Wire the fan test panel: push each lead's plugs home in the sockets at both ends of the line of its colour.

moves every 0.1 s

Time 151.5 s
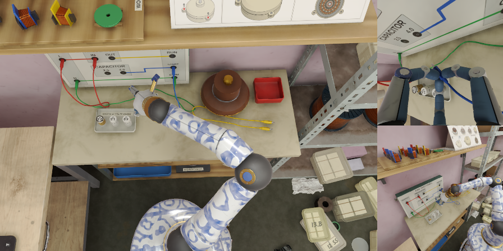C569 R452757383461573557554568450008t500490630i512505632m488505632e540697297

R487497507505520500500
R487497506505520500500
R488498506505520500500m513497491
R488498507505520500500
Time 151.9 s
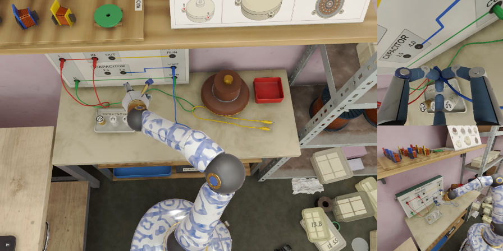C569 R448756385477569569541571442008t500490630i512505632m488505632e520684293

R487499507505519499500i487497491
R486500507505519499500
R485501507506520498500t500500501e468508522
R484502509505518498500
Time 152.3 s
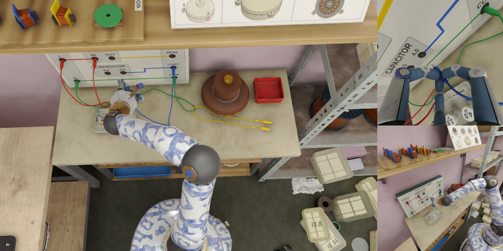C569 R442756389502563577524575438008t500490630i512506632m488505632e506683299

R484504513503513499500
R486505514501508499500m513497491
R491505513
R495503509
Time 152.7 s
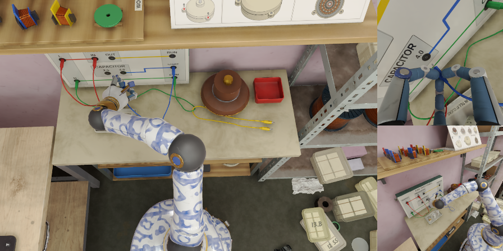C569 R438758395510562578519575437008t500489631i512506632m488505632e497689308

R499501505i487498491
hold
hold
hold
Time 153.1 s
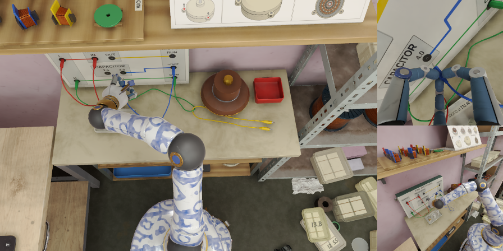C569 R438758395510562578519576437009t500489631i511506632m488505632e497690309

Rt500500501m513497490
hold
hold
hold
hold
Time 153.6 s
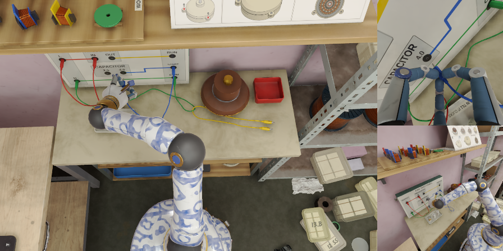C569 R438758395510562578519576437009t500489631i511506632m488505632e497690309

hold
R499500504499500500500
R498499509497499500500m514498490
R498499511495499500500
R499500510495499500500
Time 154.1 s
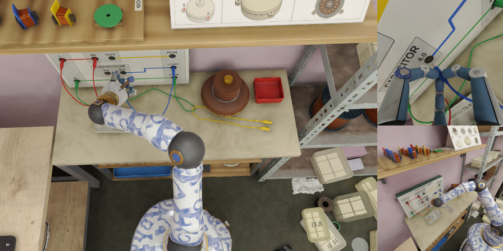C569 R437758398509565575520573435009t500489631i512506632m488506632e497692311

R499500506
hold
hold
hold
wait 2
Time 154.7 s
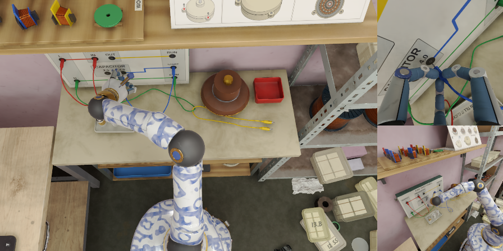C569 R437758400509567574520572433009t500489632i512506632m488506632e497693312

hold
R501499501
R501498502
R501499503
R500500504
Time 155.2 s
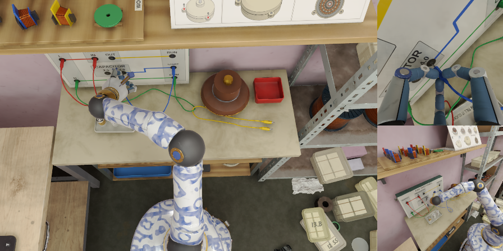C569 R437758401509567574520572433009t500489632i512506632m488506632e497693312

R500500505
R500499505
R500498505
R499498505
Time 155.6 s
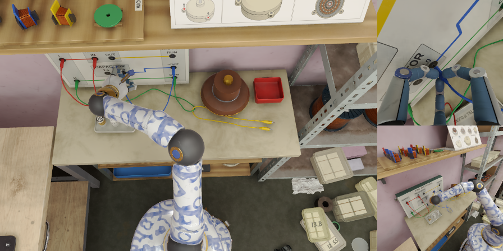C569 R437757403509567574520572433009t500489632i512506632m488506632e497694313

R499499506
R500500506
R500500505
hold
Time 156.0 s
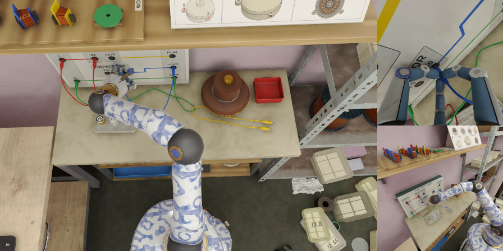C569 R437757404509567574520572433009t500489632i512507632m488507631e496695314

hold
Ri487497492
hold
hold
hold
R500500500
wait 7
Ri491498495m510497494
Ri497499498m503499498
Rt500499500i501500500m499500500
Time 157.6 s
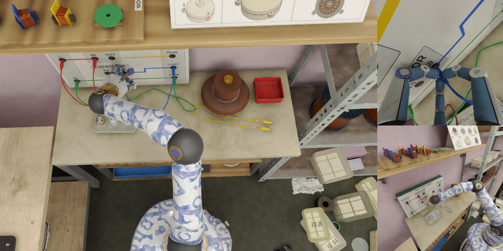C569 R437757404509567574520572433009t500489632i512507632m488506632e496695314

Rt500498500i501501500m499501500
Rt500497500i502501500m498501500
Rt500497500i502501500m498501500
Rm499501500
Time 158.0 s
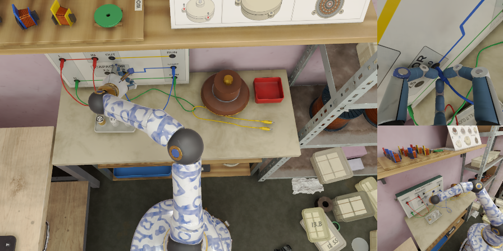C569 R437757404509567574520572433015t500487631i514508632m486508632e496695314

Ri500501500
R500500500501499500500t500498501i499500500m501500500
R501500498506496498500
R501501496511493496500t500498501
R501501494514491496500
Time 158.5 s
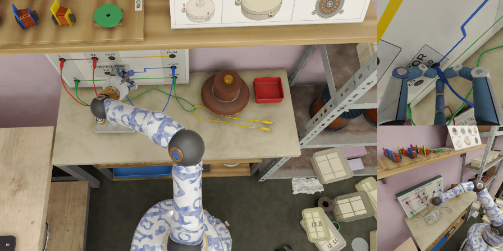C569 R437757403507560580525576440015t500485632i513508632m486508632e497693312

R501502493514490496500t500501500
R501502492514490496500t500499500
R500502493513491496500i501500500
R500501496508495498500m499501500
